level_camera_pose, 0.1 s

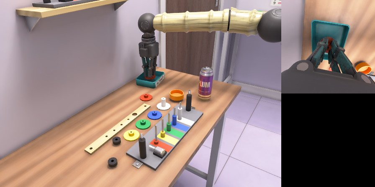R 19 432 952, 0 100 0, 79 0 -61, 13. Camera 488, -3 50 87, 100 6 0
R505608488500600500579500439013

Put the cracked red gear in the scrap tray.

R505613488500600500579500439000
